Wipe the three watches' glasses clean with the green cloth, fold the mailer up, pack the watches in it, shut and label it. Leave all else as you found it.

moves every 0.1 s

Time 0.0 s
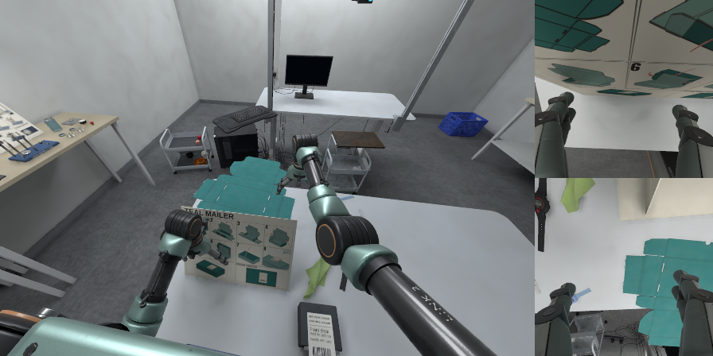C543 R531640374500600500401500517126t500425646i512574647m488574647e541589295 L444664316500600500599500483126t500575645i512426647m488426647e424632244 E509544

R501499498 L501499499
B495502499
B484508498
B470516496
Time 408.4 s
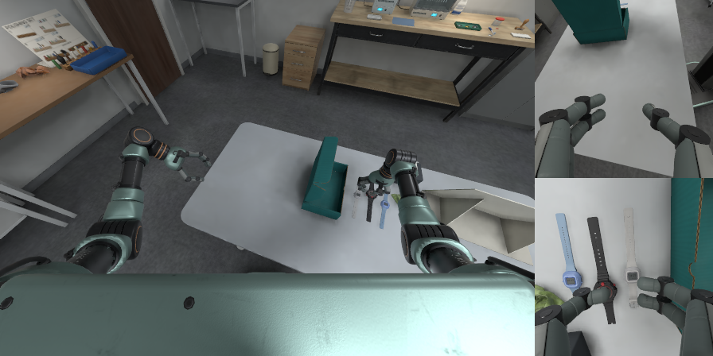C557 R618683348500600499410500543031t500475629i512524631m488524631e595611270 L436649355568573498473524407049t500534646i512467647m488468647e407612277 E500557

B506492519
hold
hold
hold
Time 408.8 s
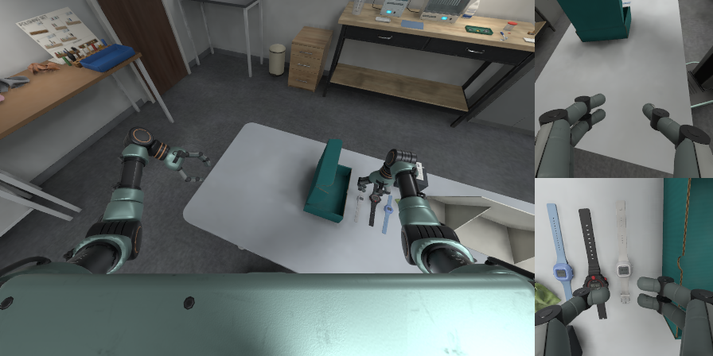C557 R619683348500600499410500543031t500475629i512524631m488524631e596611273 L436649356569573498473524407049t500534646i512467647m488468647e408612278 E500557

hold
hold
hold
hold
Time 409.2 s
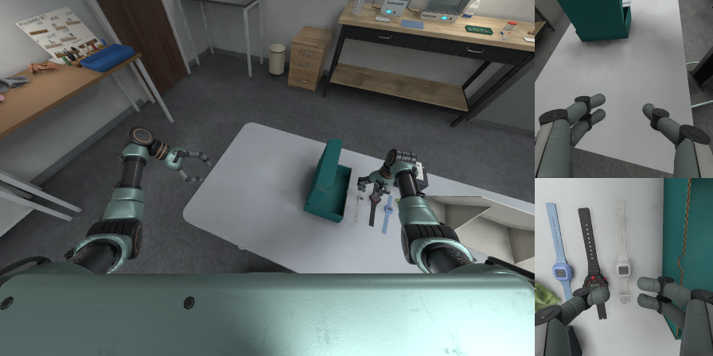C557 R618683348500600499410500543031t500475629i512524631m488524631e596611273 L436649356569573498473524407049t500534646i512467647m488468647e408612278 E500557

hold
hold
hold
R496514491
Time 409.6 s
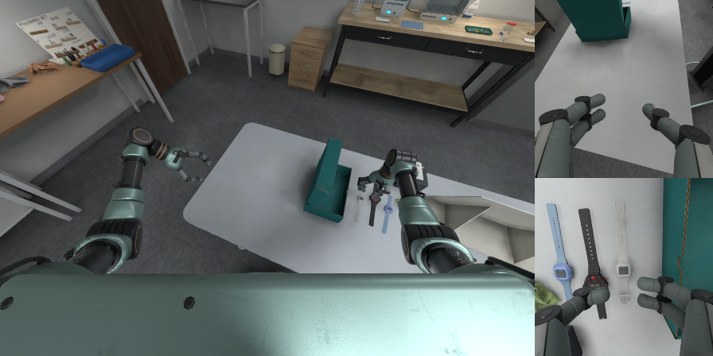C557 R618683348500600499410500543031t500475629i512524631m488524631e596611273 L436649356569573498473524407049t500534646i512467647m488468647e408612278 E500557

R492529482
R489538477500501500500
R492533482
R495529488
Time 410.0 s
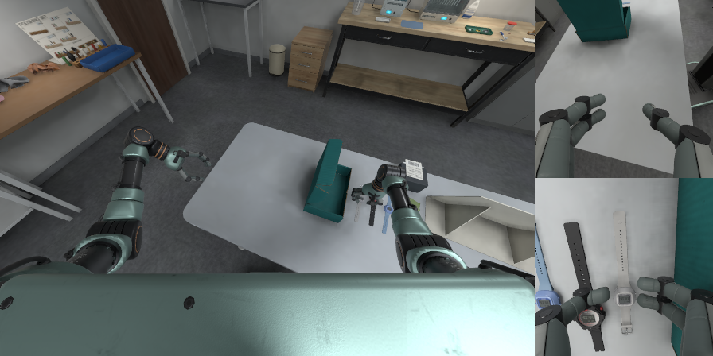C557 R615698340500600499410500544031t500475629i512524631m488524631e593615268 L436649356569573498473524407049t500534646i512467647m488468647e408612278 E500557

R498523495
R499518499501500500500
R500514499
R500507499
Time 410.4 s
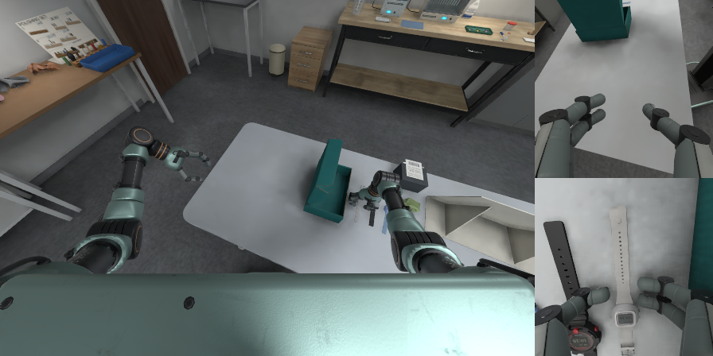C557 R615705340500600500410500544031t500475629i512524631m488524631e591615270 L436649356569573498473524407049t500534646i512467647m488468647e408612278 E500557

R499502499
Ri500501500m500501500
hold
Rt500503500i500496500m500496500
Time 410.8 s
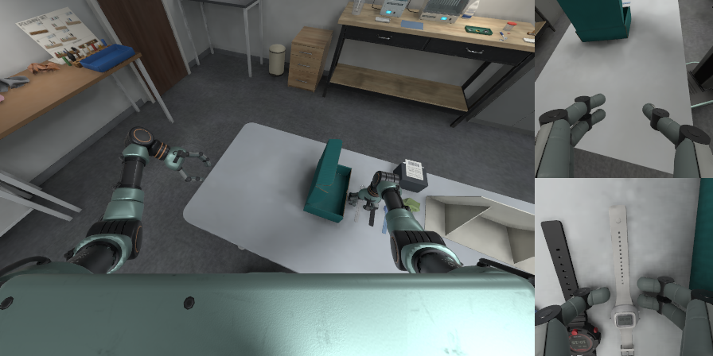C557 R615705340500600500410500544031t500475629i512523630m488523630e591615271 L436649356569573498473524407049t500534646i512467647m488468647e408612278 E500557

Rt500504500
Rt500504500i500496500m500496500
Rt500503500i500496500m500496500
Rt500503500i500496500m500496500
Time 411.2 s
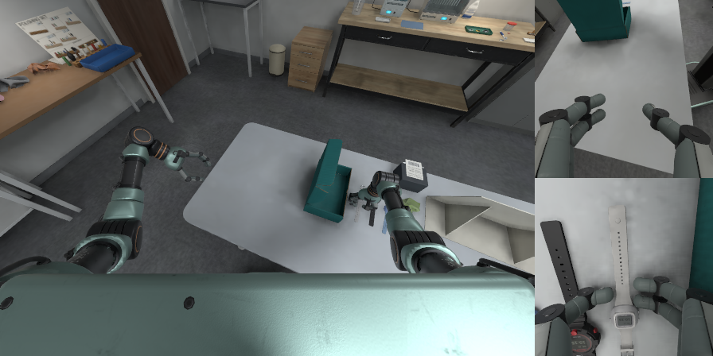C557 R614705340500600500410500544022t500479629i512519630m488519630e591615270 L436649356569573498473524407049t500534646i512467647m488468647e408612278 E500557

Ri500496501m500496501
Rt500503501i500496501m500496501
Rt500503500i500495500m500496500
Rt500504500i500495500m500495500
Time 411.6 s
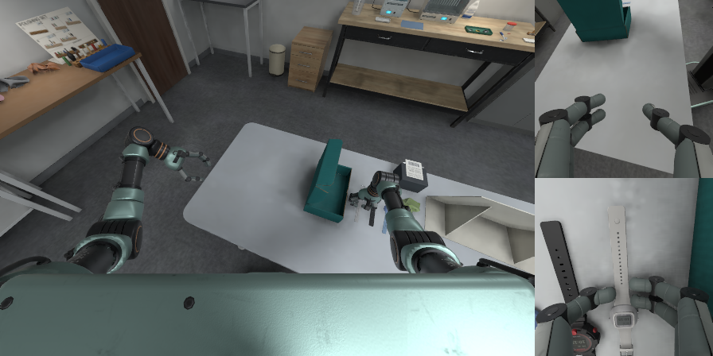C557 R614705340500600500410500544014t500482630i512513631m488515631e591615270 L436649356569573498473524407049t500534646i512467647m488468647e408612278 E500557

Rt500499500i500495500m500500499
Ri500495500
Rt500502499i500499499m500498499
Rt500504498i500499499m500497499
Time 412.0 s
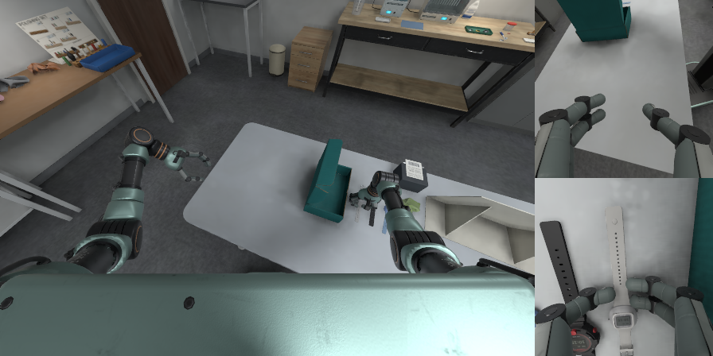C557 R614705340500600500410500544013t500482629i512511630m488514630e591615270 L436649356569573498473524407049t500534646i512467647m488468647e408612278 E500557

Rt500505498
Rm500497499
Rt500504499
hold
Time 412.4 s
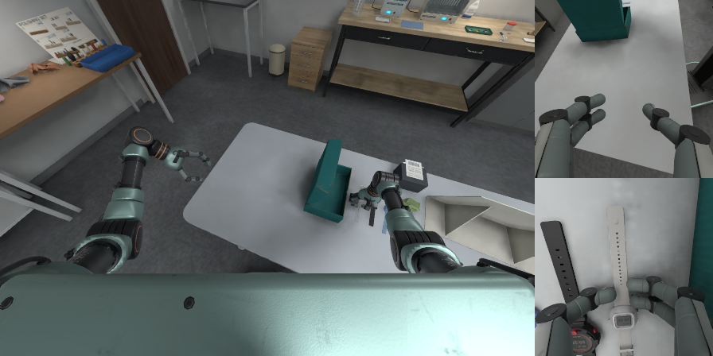C557 R614705340500600500410500544013t500482629i512511630m488514630e591615270 L436649356569573498473524407049t500534646i512467647m488468647e408612278 E500557

hold
hold
hold
hold
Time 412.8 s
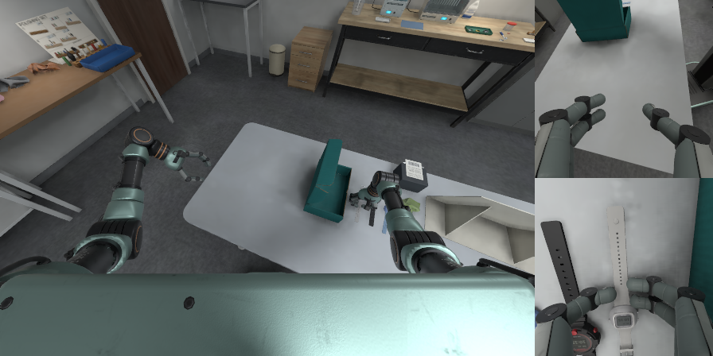C557 R614705340500600500410500544013t500483629i512511630m488514630e591615270 L436649356569573498473524407049t500534646i512467647m488468647e408612278 E500557

hold
Ri500498499m500496499
R500499499
R500496499
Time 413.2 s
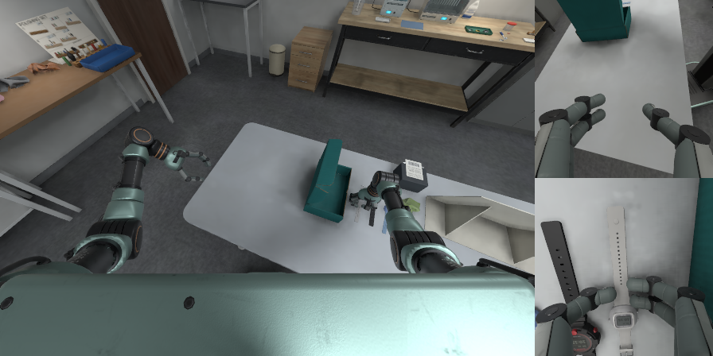C557 R614705340500600500410500544013t500483630i512511630m488514631e591616270 L436649356569573498473524407049t500534646i512467647m488468647e408612278 E500557

R500491499
R501488499
R500487499
R500484499
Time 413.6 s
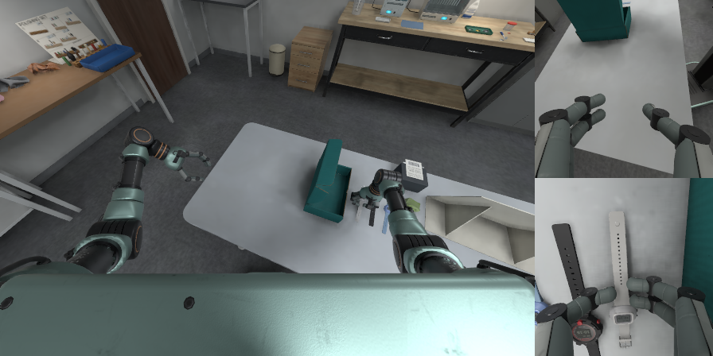C557 R614701340500600500410500544013t500483630i512511631m488514631e592616268 L436649356569573498473524407049t500534646i512467647m488468647e408612278 E500557

R500477499
R501466499
R500457499
R500451499
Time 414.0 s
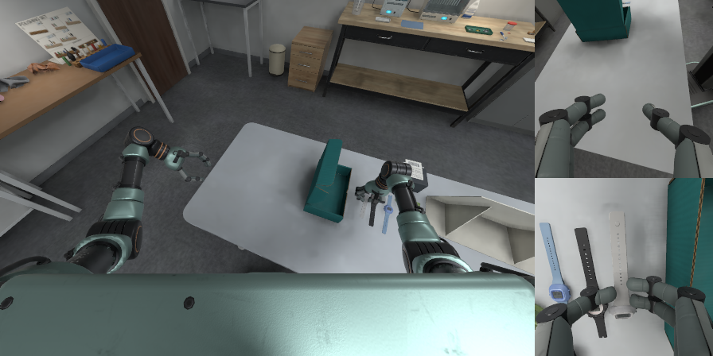C557 R614687340500600500410500544013t500483630i512511631m488514631e596616263 L436649356569573498472524407049t500534646i512467647m488468647e408612278 E500557

R500455499
R500469499
R500488499
hold
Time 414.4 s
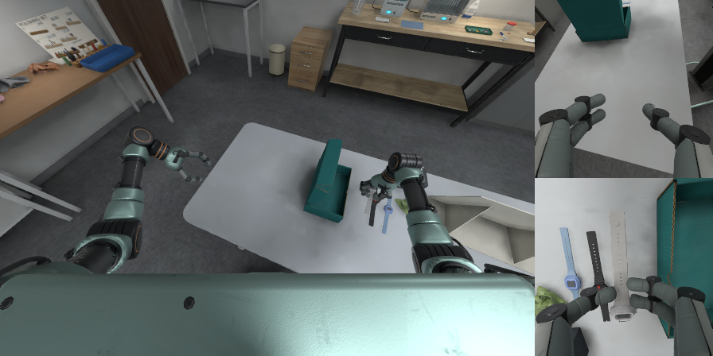C557 R614676340500600500410500544013t500483630i512511631m488514631e600614261 L436649356569573498473524407049t500534646i512467647m488468647e408612278 E500557

R500499500
hold
hold
R499499499
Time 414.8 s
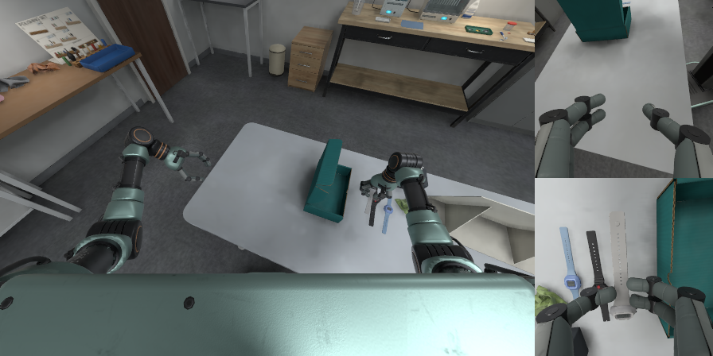C557 R614676340500600500410500544013t500483630i512511631m488514631e600614261 L436649356569573498473524407049t500534646i512467647m488468647e408612278 E500557

L499499498
R499499499
hold
hold
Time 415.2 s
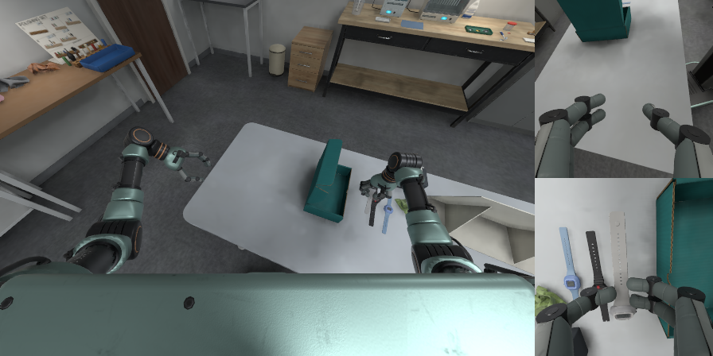C557 R614677340500600500410500544013t500483630i512511631m488514631e600614261 L436649356569573498473524407049t500534646i512467647m488468647e408612278 E500557

R487482503505498502500
R474466508511497504500m500496497
R465460511515496505500
R463468512515496506500
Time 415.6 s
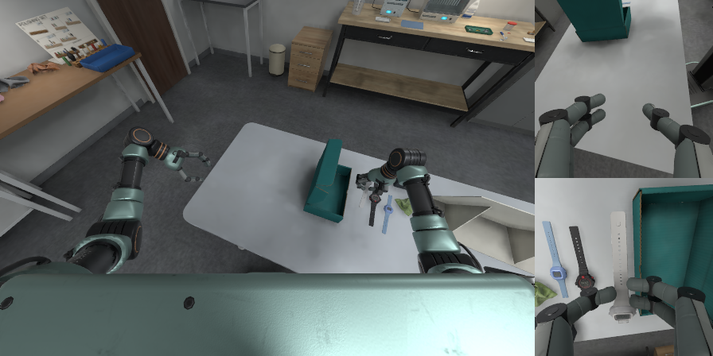C557 R606666343496599512409491540013t500483630i512511631m488513630e602614257 L436649355569573498472524407049t500534646i512467647m488468647e408612278 E500557

R462486513516496507500
R462504514516496507500
R465519513513496508500
R470524513510496509500t500506498i500496499m500494498
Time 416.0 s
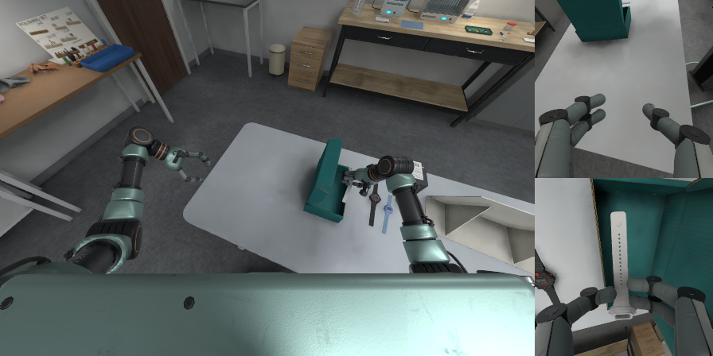C557 R589667351483593533409473530012t500483630i512511631m488513630e598618252 L436649356569573498473524407049t500534646i512467647m488468647e408612278 E500557

R475526513505497510500
R480526512501498511500t500507496i500495498m500493497
R482527512499498511500
R482527510499498510500t500509495i500494497m500492496
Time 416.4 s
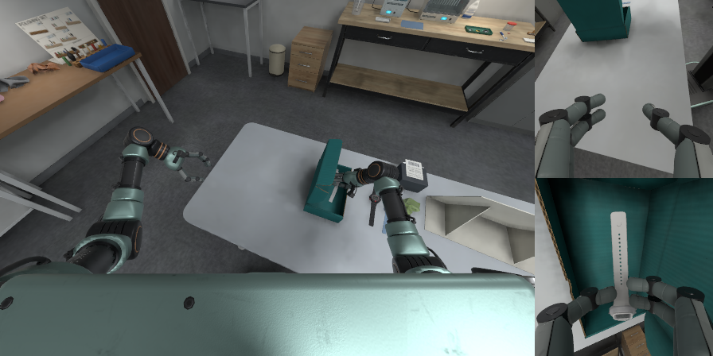C557 R580679356469589534413459526012t500483630i512511631m488513631e590621256 L436649356569573498473524407049t500534646i512467647m488468647e408612278 E500557

R482525509500498507500
R483523507500499505500
R484522506
R485520505
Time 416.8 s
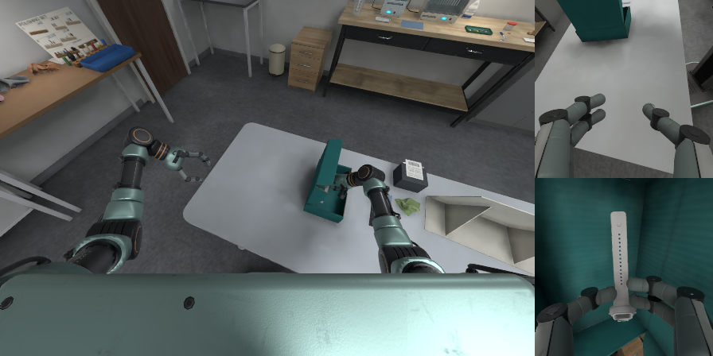C557 R574688359463587533415454525012t500483630i512511631m488513631e584622262 L436649355569573498473524407049t500534646i512467647m488468647e408612278 E500557

R485520505
R485520504
R488518502
R491516500
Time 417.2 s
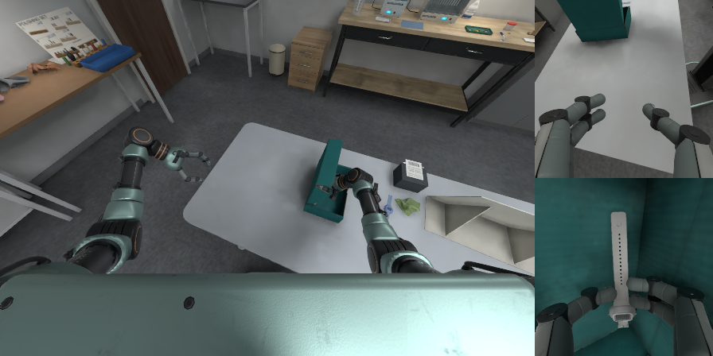C557 R568697361463587533415454525012t500483630i512511631m488513631e578622266 L436649355569573498473524407049t500534646i512467647m488468647e408612277 E500557

R493514498
R495512498
R497507499
R498503499
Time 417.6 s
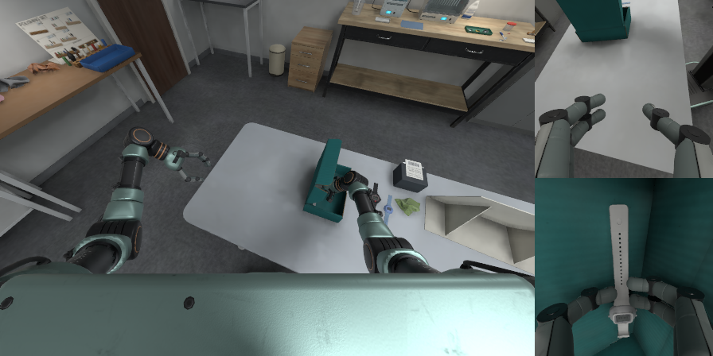C557 R566701362463587534415454525012t500483630i512511632m488513631e576622268 L436649356569573498473524407049t500534646i512467647m488468647e408612278 E500557

Ri500493496m500491495
hold
hold
hold
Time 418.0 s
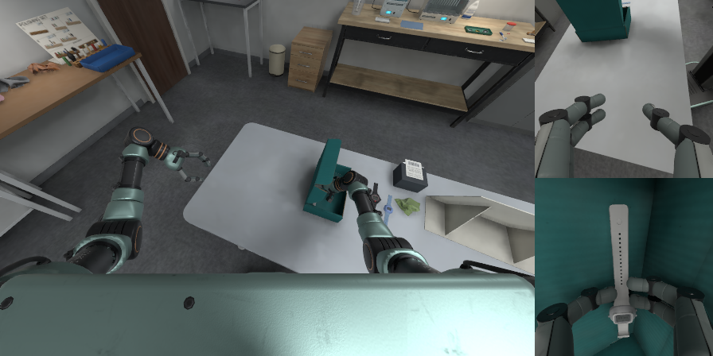C557 R566701362464587534415455525012t500483630i512511631m488513631e576622268 L436649356569573498473524407049t500534646i512467647m488468647e408612278 E500557

L500499500
hold
L501499500
hold
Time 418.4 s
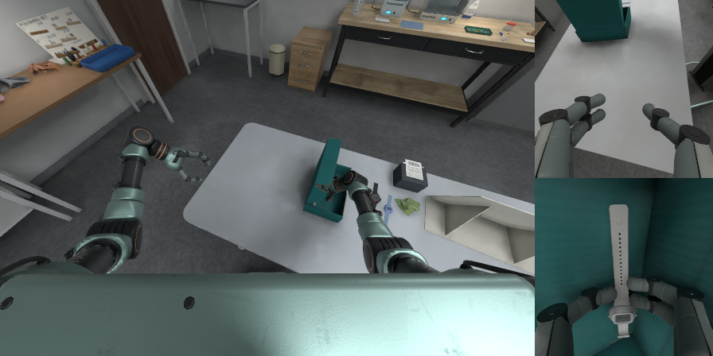C557 R566701362464587534415455525012t500483630i512511631m488513631e576622268 L436649356569573498473524407049t500534646i512467647m488468647e408612278 E500557

hold
hold
Rt500504498i500496498m500495498
Rt500501500i500499500m500499500
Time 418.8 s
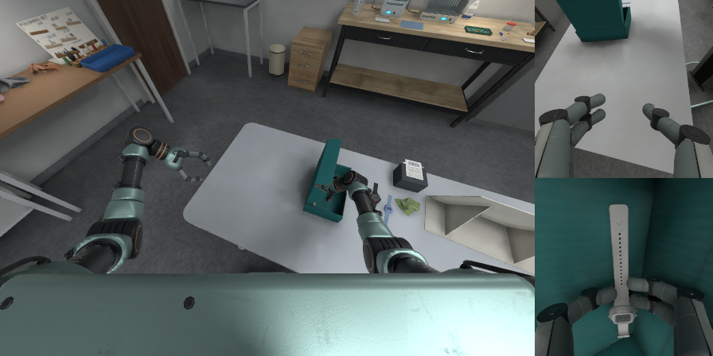C557 R566701362464587533415455525012t500483630i512511632m488513631e576622268 L436649356569573498473524407049t500534646i512467647m488468647e408612278 E500557

Rt500498500i500502500m500502500
Rt500497500i500503500m500503500
Rt500495500i500505500m500505500
Rt500491501i500510500m500509500
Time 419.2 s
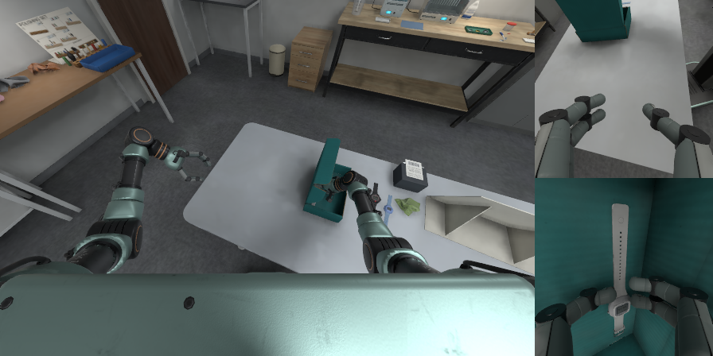C557 R566701362464587534415454525016t500482628i512515632m488516631e576622268 L436649356569573498473524407049t500534646i512467647m488468647e408612278 E500557

Rt500490501i500508499m500509499
Rt500490502m500509500
Rt500490502i500504499m500507500
Rt500490503i500504500m500507501
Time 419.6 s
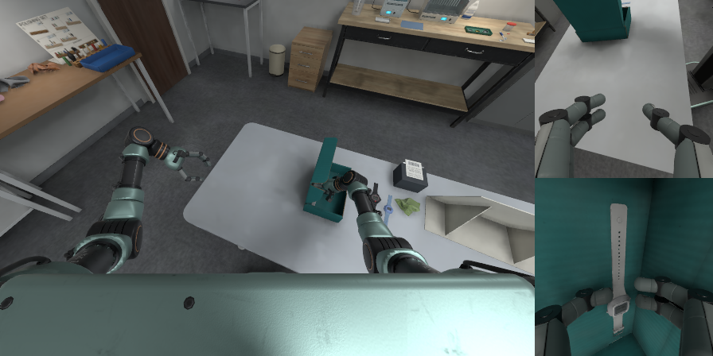C557 R566701362464587534415454525025t500478627i512520630m488521629e576622269 L436649356569573498473524407049t500534646i512467647m488468647e408612278 E500557

hold
Rt500490504i500504501
hold
Rt500490504m500506502
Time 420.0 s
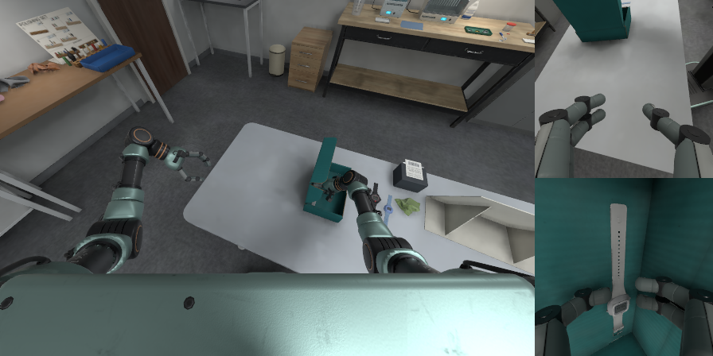C557 R566701362464587534415455525027t500477628i512521630m488522629e576622269 L436649356569573498473524407049t500534646i512467647m488468647e408612278 E500557

hold
Ri500504501
R502500496m500506502
R505493493t500490503
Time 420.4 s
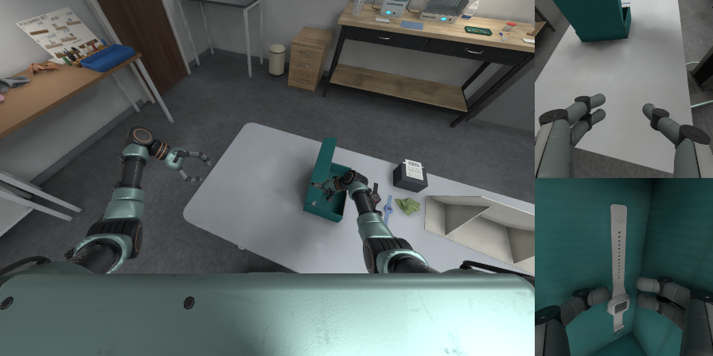C557 R566700362464587534414455525031t500474630i512522630m488523630e576622268 L436649356569573498473524407049t500534646i512467647m488468647e408612278 E500557

R509483490i500503501m500505502
R513472488t500501501i500499501m500500501
R517464486501500500500t500499500i500497499m500496498
R520461485501500498500t500500498i500497500m500495499
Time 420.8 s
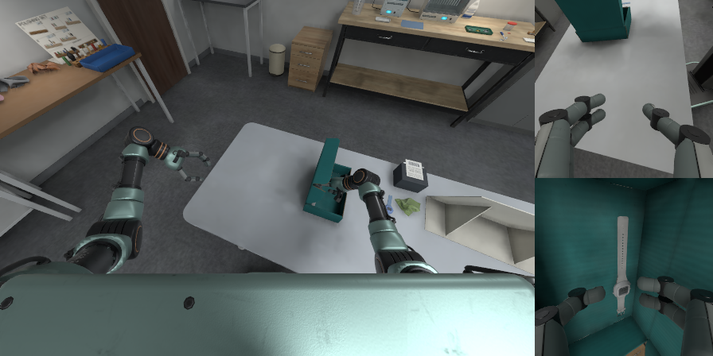C557 R571689356464587534415455525038t500468632i512523631m488525631e582623260 L436649356569573498472524407049t500534646i512467647m488468647e408612278 E500557

R524459486501501494500t500508498
R529458488501502490500t500501499i500498499m500498499
R535461490500503488500t500500499i500502500m500501500
R541465491499503487500t500500499i500502500m500501500
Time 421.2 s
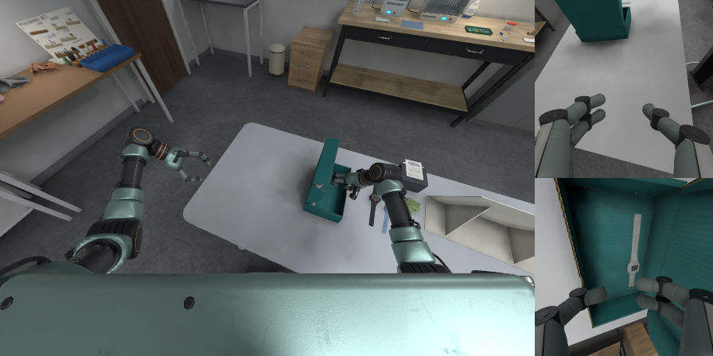C557 R584672352478591536410467528035t500470630i512522630m488523630e592621252 L436649356569573498473524407049t500534646i512467647m488468647e408612278 E500557

R545480493496503489500t500504499
R551498494491502491500t500504500m500501500
R553512496488502494500
R554517497487502495500
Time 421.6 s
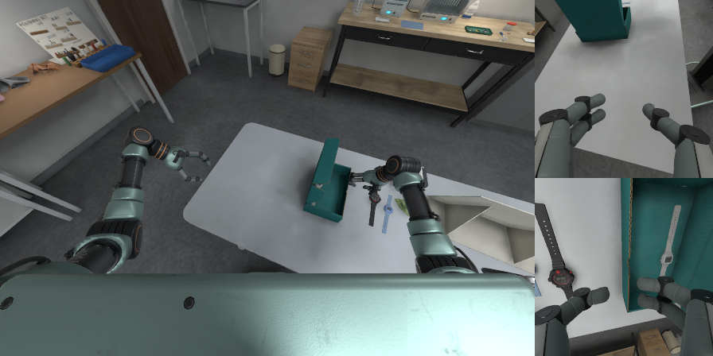C557 R605673350489596524408481534032t500475629i512523631m488524631e601616255 L436649356569573498473524407049t500534646i512467647m488468647e408612278 E500557

R554518497488502494500
R554517496488502494500
R550516496488502495500
R546514497489503495500
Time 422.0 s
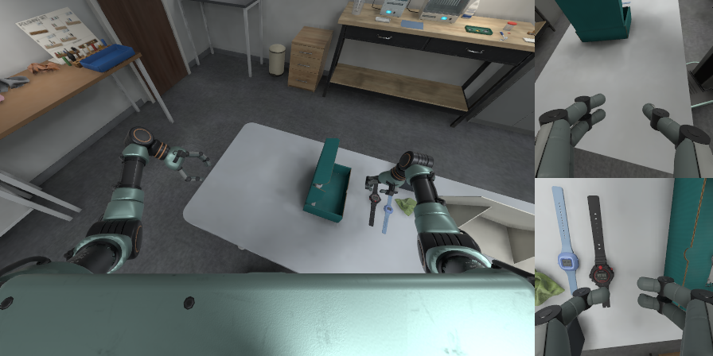C557 R624679348495599509408492538032t500475629i512523631m488524631e603610267 L436649356569573498473524407049t500534646i512467647m488468647e408612278 E500557

R540513497491502495500
R524507497494501496500
R509502498
hold
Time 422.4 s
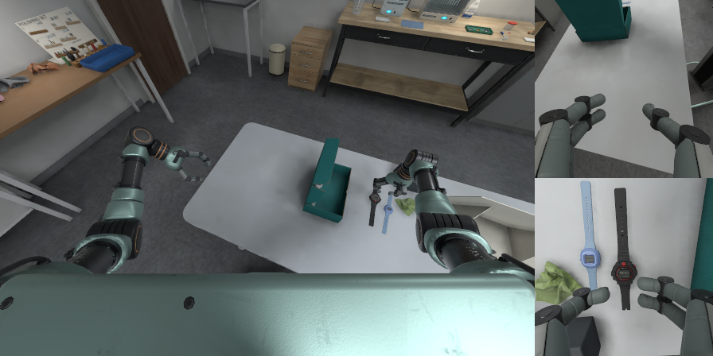C557 R636683347500600500409500540032t500475629i512523631m488524631e602604277 L436649356569573498473524407049t500534646i512467647m488468647e408612277 E500557

hold
hold
hold
R495514491
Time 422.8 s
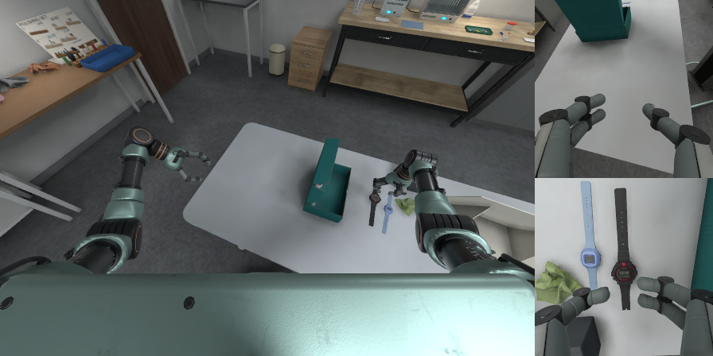C557 R636683347500600500408500540032t500475629i512523631m488524631e602604277 L436649356569573498473524407049t500534646i512467647m488468647e408612278 E500557

R492528483
R490535479
R492533482
R495529489
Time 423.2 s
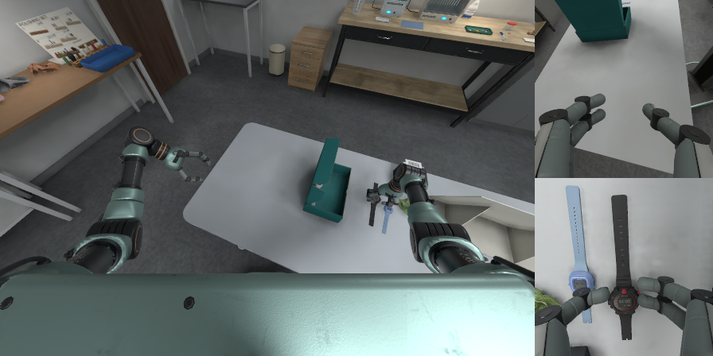C557 R632698340500600500409500540032t500475629i512523631m488524631e600609273 L436649356569573498472524407049t500534646i512467647m488468647e408612278 E500557

R498524495
R500517500
R499514499
R499507499
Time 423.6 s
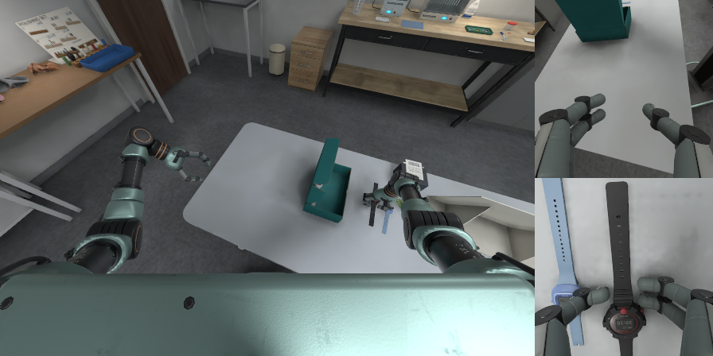C557 R632705339500600500409500540031t500475629i512523631m488524630e597606279 L436649356569573498473524407049t500534646i512467647m488468647e408612278 E500557

hold
hold
hold
R500500498t500504500i500496500m500496500
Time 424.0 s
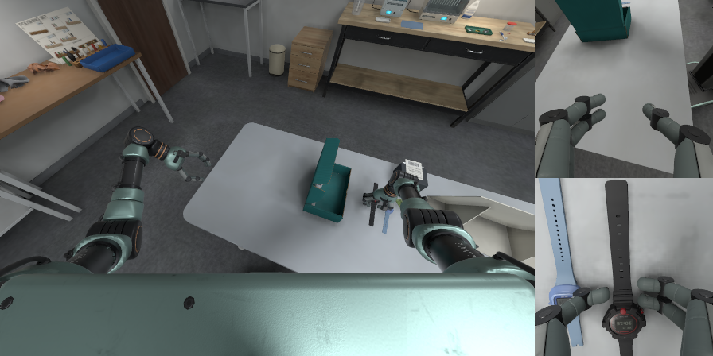C557 R632705340500600500408500540031t500475629i512523630m488524630e597606281 L436649356569573498473524407049t500534646i512467647m488468647e408612278 E500557

Ri500495500m500495500
Rt500504500
Rt500503500i500495500m500495500
Ri500496500m500496500
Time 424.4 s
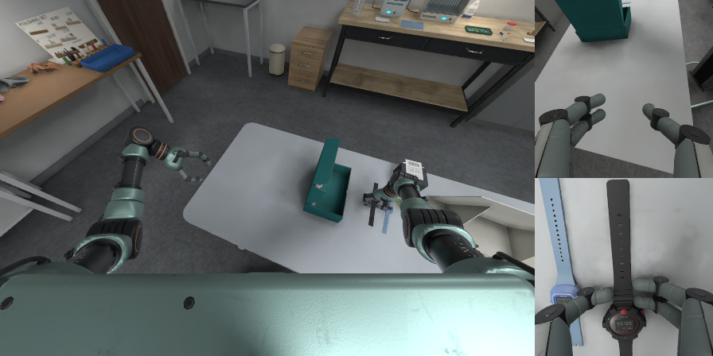C557 R632705340500600500408500540021t500479629i512518630m488518630e597606281 L436649356569573498473524407049t500534646i512467647m488468647e408612278 E500557

Rt500503500i500496500m500496500
Rt500498500i500496500m500501500
Ri500496500
Rt500501500i500499500m500499500
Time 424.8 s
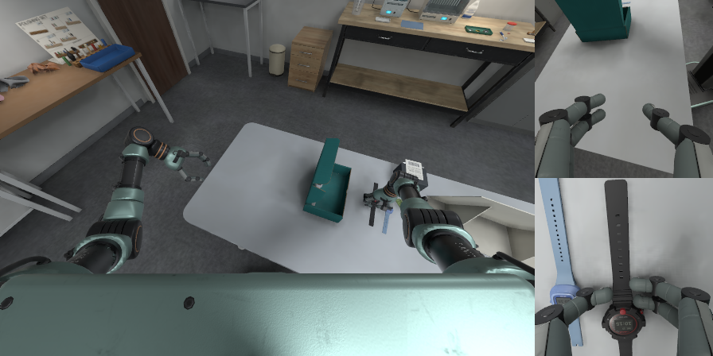C557 R632705340500600500408500540021t500478629i512514630m488518630e597606281 L436649356569573498473524407049t500534646i512467647m488468647e408612278 E500557

Rt500504499m500497500
hold
Rt500504499i500499499m500497499
Ri500498499
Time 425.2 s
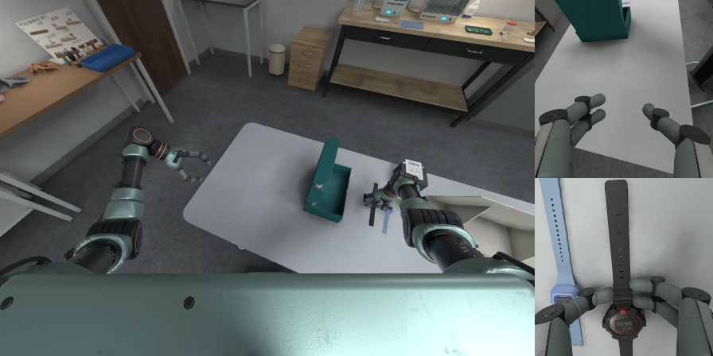C557 R632705340500600500408500540019t500480629i512515630m488517630e597606281 L436649356569573498473524407049t500534646i512467647m488468647e408612278 E500557

hold
hold
hold
hold
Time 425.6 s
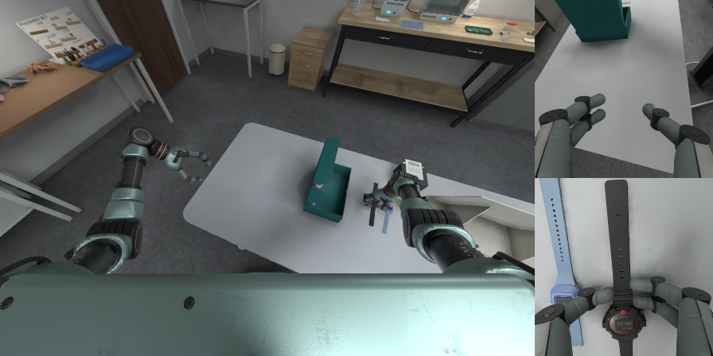C557 R632705340500600500408500540019t500480629i512515630m488517630e597606281 L436649356569573498473524407049t500534646i512467647m488468647e408612278 E500557

hold
Rt500505498i500496499m500495499
R500499498t500506497i500495498m500495498
R500495498t500507497m500494498
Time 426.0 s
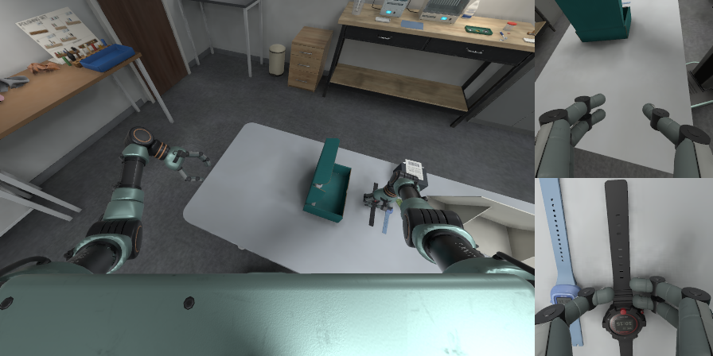C557 R632705340500600500408500540018t500480629i512515630m488517630e597606281 L436649356569573498473524407049t500534646i512467647m488468647e408612278 E500557

R500491498t500508497i500494498
R500488498i500494497m500494497 L500499499
R500486498
R499483498t500509496i500493497m500493498
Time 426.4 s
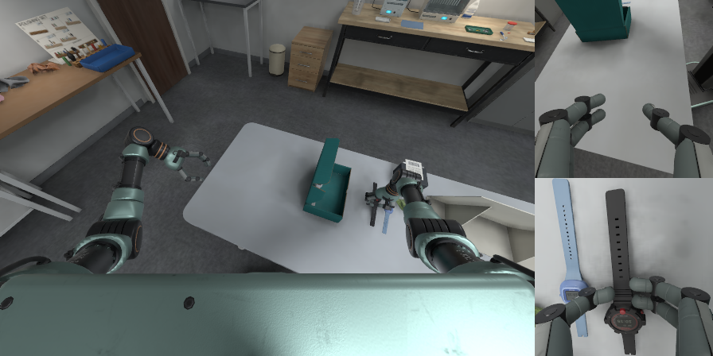C557 R632701339500600500409500540018t500481630i512515630m488516630e598608276 L436649356569573498472524407049t500534646i512467647m488468647e408612278 E500557

R499477499
R500466499
R500456499
R500451499
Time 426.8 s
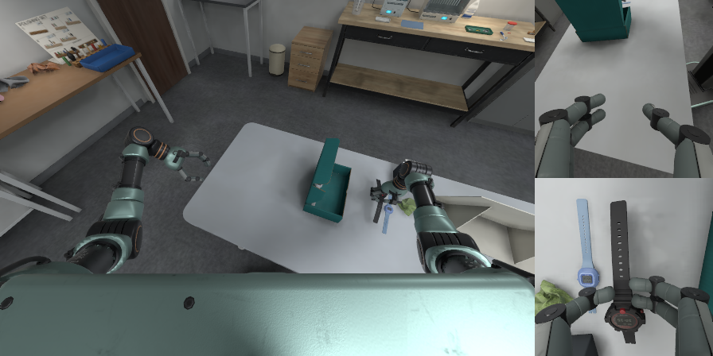C557 R632689339501600500409501540017t500481630i512514631m488516631e602610267 L436649356569573498472524407049t500534646i512467647m488468647e408612278 E500557

R499454498
R500469499
hold
hold
